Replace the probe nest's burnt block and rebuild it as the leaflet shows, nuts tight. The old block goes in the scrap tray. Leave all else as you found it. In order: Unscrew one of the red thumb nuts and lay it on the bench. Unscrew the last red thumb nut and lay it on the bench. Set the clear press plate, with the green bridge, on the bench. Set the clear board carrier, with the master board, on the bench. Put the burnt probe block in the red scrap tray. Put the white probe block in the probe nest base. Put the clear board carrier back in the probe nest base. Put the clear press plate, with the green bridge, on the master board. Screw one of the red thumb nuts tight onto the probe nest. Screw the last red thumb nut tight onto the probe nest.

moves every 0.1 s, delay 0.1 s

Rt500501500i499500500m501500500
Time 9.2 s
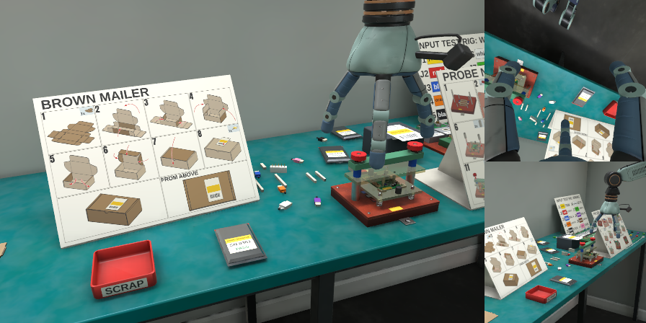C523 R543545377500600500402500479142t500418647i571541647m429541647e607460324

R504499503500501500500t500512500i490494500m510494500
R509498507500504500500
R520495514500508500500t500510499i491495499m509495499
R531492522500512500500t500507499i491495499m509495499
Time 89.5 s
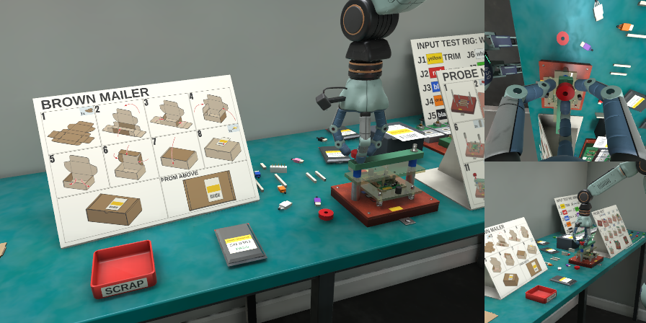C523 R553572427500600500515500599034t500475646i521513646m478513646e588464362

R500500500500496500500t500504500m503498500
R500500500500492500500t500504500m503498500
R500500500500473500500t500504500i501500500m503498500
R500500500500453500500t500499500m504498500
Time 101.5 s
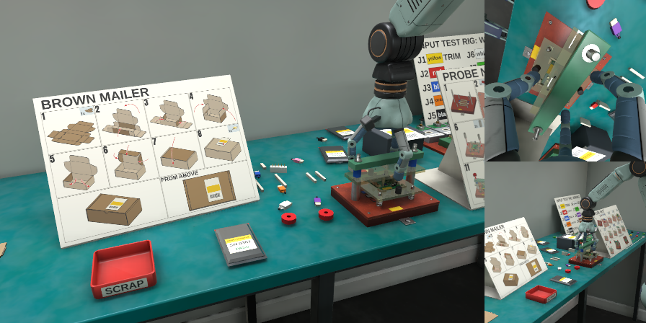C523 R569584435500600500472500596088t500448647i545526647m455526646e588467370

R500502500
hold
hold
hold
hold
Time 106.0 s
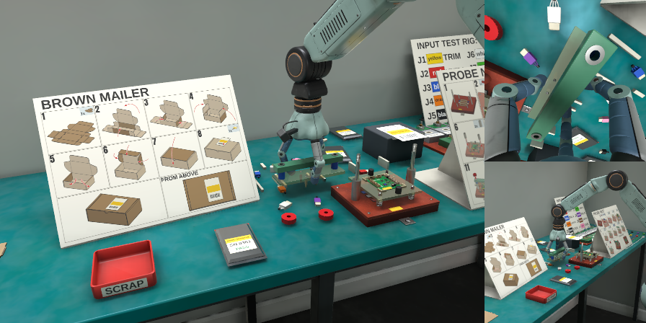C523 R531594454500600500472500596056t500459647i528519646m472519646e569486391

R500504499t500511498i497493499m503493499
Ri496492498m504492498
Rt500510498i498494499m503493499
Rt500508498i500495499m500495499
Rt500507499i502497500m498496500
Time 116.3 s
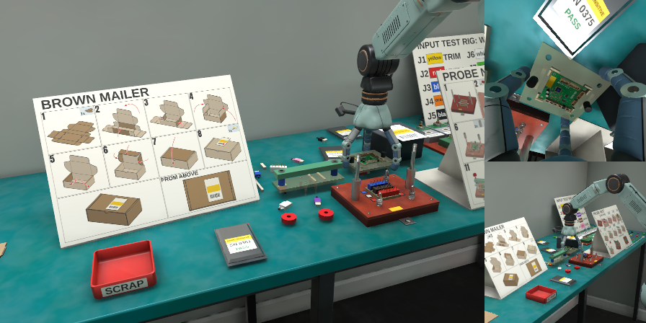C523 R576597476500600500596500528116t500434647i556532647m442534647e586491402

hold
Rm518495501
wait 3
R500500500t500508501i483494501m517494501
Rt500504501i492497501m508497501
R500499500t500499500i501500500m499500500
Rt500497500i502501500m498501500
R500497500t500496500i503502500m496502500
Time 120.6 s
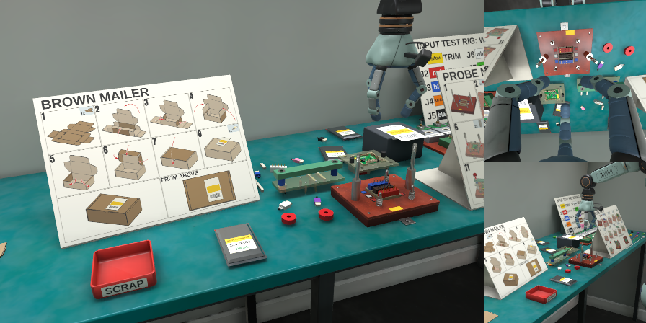C523 R569555438500600500403500526056t500464647i531518647m469518647e592463359

R499529497
R499522499
R500514500
R500508500
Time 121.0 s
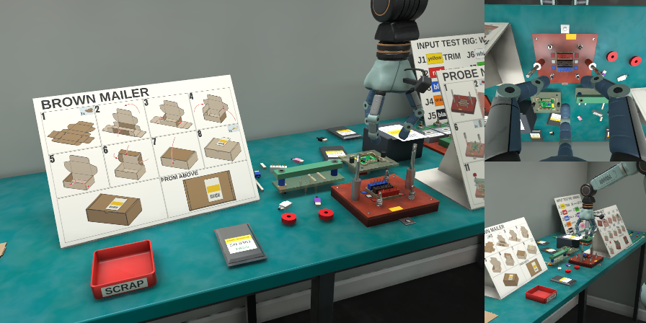C523 R568566436500600500403500523056t500464647i531518647m469518647e591464362

hold
hold
hold
R501507500
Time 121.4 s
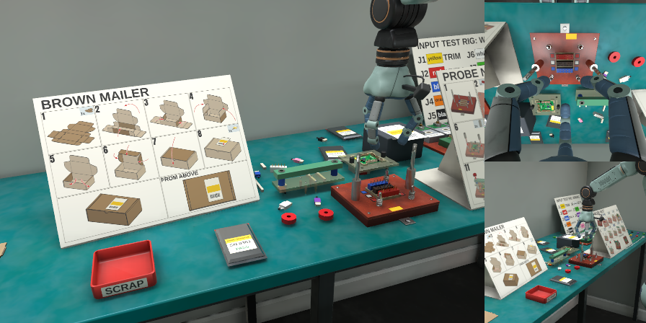C523 R568568436500600500403500523056t500464647i531518647m469518647e590464363

R501516500
R500530500
R499540500
R500541500
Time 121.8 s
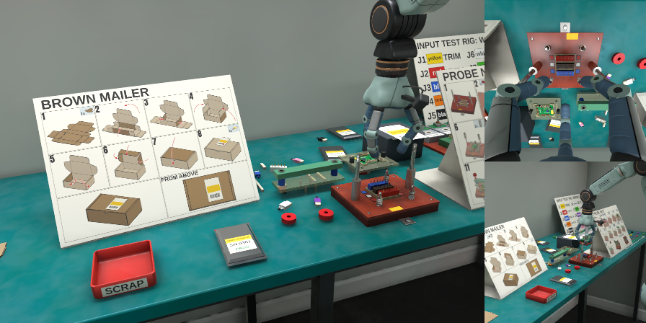C523 R568575436500600500403500523056t500464647i531518647m469518647e589466366

R500536500
R500527500
R500519499
R500511500
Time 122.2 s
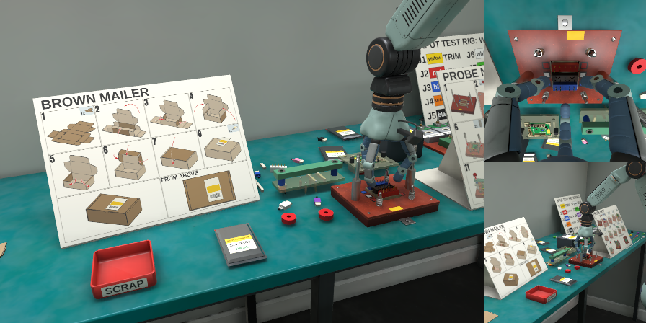C523 R568591436500600499403500523056t500464647i531518647m469518647e587470375

R500506500
hold
hold
R500500500
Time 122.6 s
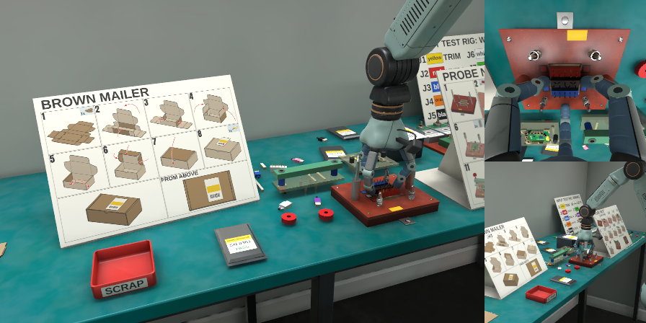C523 R568594436500600500403500523056t500464647i531518647m469518647e586471377

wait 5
Rt500502499i498498499m502499499
Rt500505499i493496498m507496498
Rt500501500i498499500m501499500
Rt500503499i495497499m504497499
Rt500506499i493495498m506496499
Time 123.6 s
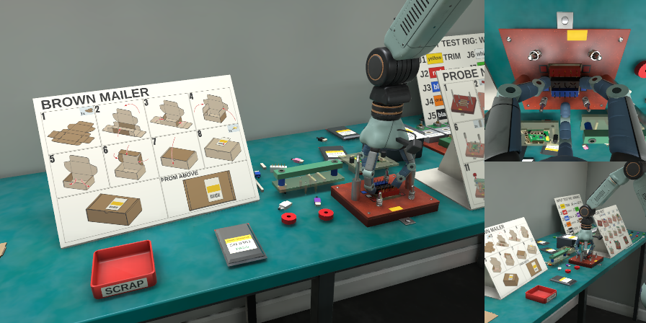C523 R568594436500600500403500523049t500466646i528517646m473516646e586471377

Rm506496498
Rt500507499i493494498m506497499
Rt500507499i492494498m504498499
Ri492493497
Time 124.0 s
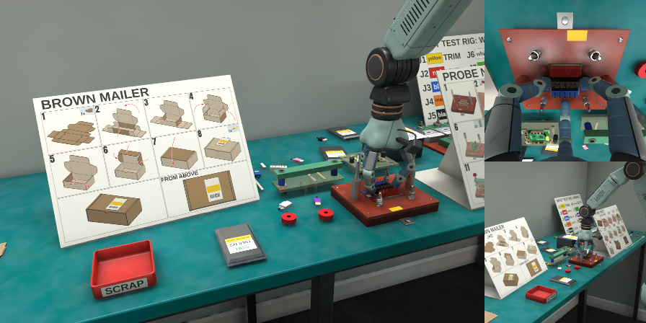C523 R568594436500600500403500523043t500468646i527517646m478512644e586471377

hold
hold
R500494500
R500484500i493493498
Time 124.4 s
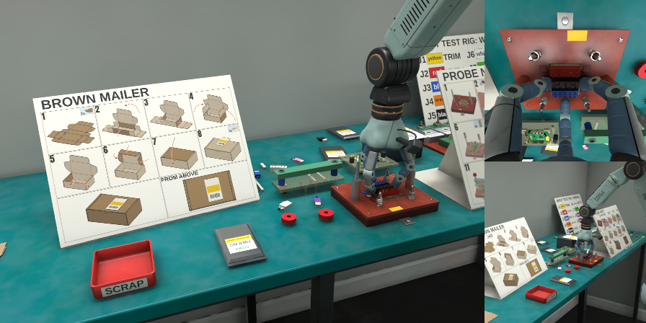C523 R568594436500600500403500523041t500468647i527517646m480511644e586471377

R500469500t500506498i494493498m499500500
R500457500i496492498m499501500
R500452500t500505499m498501501
R499453500i497493499
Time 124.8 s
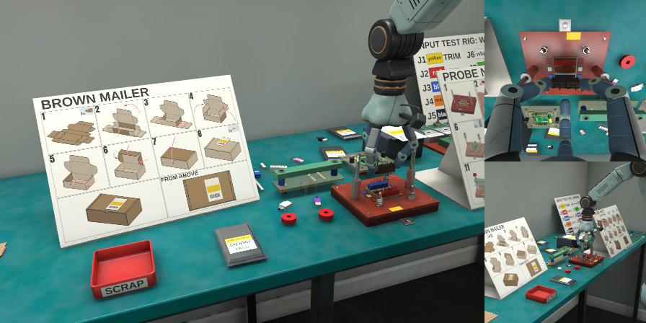C523 R568579436499600500403499523041t500468647i526517646m480512644e588467369

R493462497t500506498i495492498m501500500
R485474494500501499500
R472489489500505499500t500506498i495493498m500500499
R460498484499509500500t500505498m499500500
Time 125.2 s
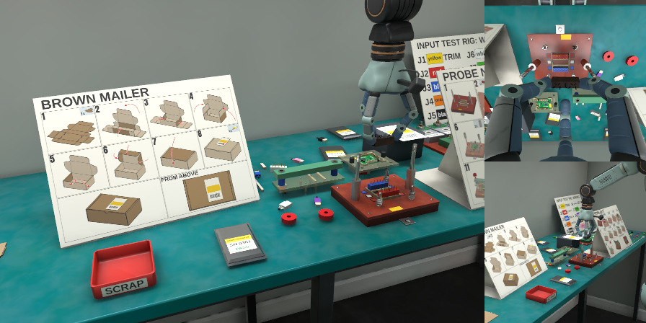C523 R564564434500600501403500525042t500468646i527517647m480512644e591464361

R452504480499511501500t500506498i494492497
R448507479500511501500m501499500
R446508478500510500500t500507498i493492497
R445508477500511501500
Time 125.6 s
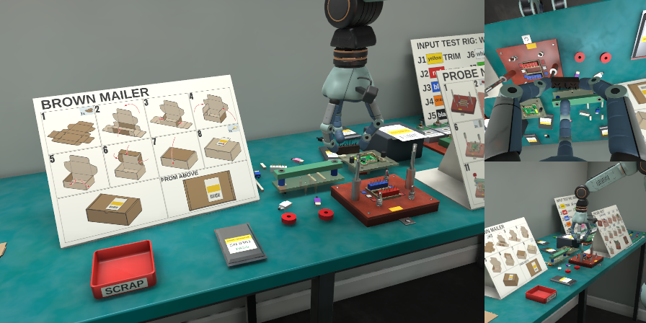C523 R543566426501600501408500540042t500468646i527517646m480512644e587464361

R445508478500511501500
R446509478499510501500
R446509478499510501500
R446508477500511501500
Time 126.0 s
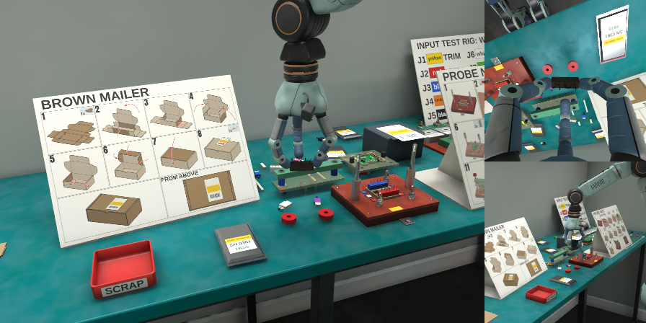C523 R519570416501600500416501554041t500468646i526517646m480511644e579467365

R446508477500511501500i494491497
R446509478500510501500
R445509478500510502500
R445509478499511502500
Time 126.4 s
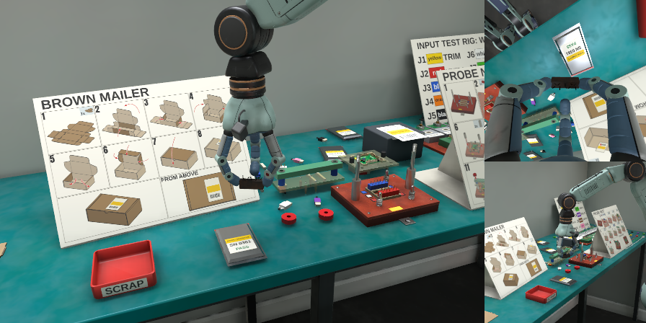C523 R496573406501600501425500567041t500468646i526517646m480511644e565473367

R446508478499511501500
R445509478500510501500
R446509478500510501500
R447509478500511501500
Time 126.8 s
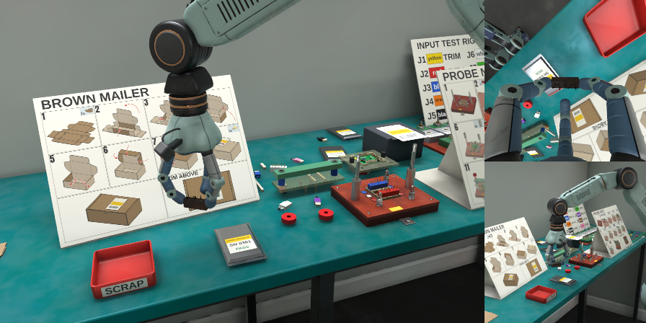C523 R472576397501600500437500578041t500468646i526517646m480511644e549481367

R447509478500511501500
R449510479500511501500
R457515483500509501500
R468520487500505501500
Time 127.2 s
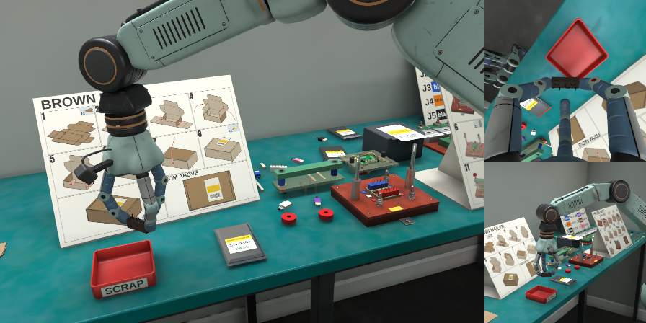C523 R450580387501600500451500587041t500468646i526517646m480511644e532495364

R482521493500502501500i495491498
R493520497
R499514500
R500508501
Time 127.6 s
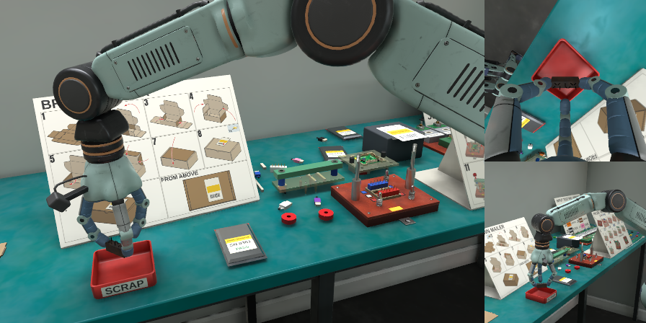C523 R443589384501600500454500589041t500468646i527516647m480511644e524505363

hold
R500501500
hold
hold
R499504499500498500500
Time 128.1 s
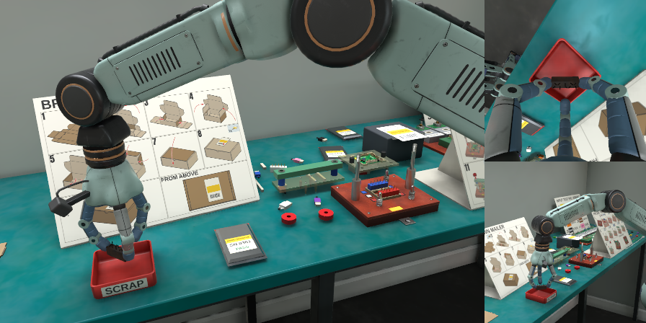C523 R443590385500600500453500588041t500468646i527516647m480511644e524506363

R499509497500495500500
R499514497500495500500
R499516498500497500500
R500514499500498500500
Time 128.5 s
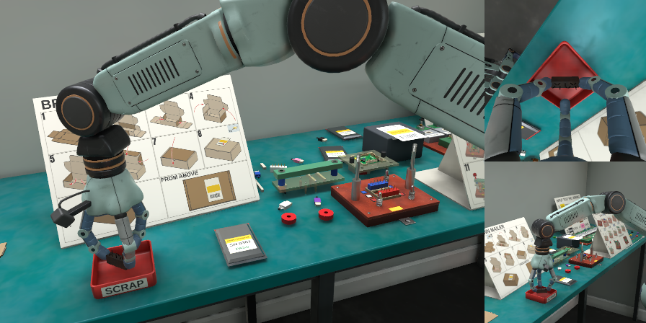C523 R443595384500600500448500586041t500468646i527516647m480511644e523507363

R500511500
R500507500
R500504500
hold
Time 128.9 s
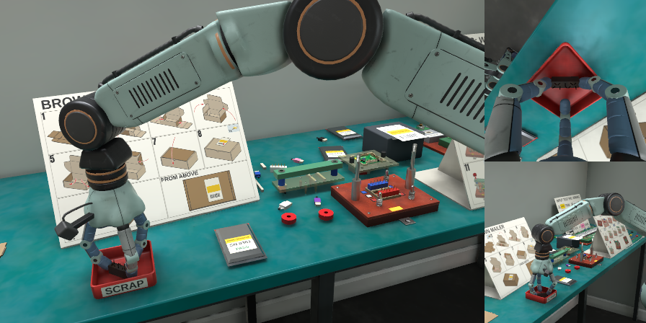C523 R443599384500600500447500585041t500468646i527516647m480511644e522509363

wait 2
Rt500503499i497495499
Rt500501500i500500501
R500499500t500498500i502501500m498501500
R500497500t500496500i504502500m496502500
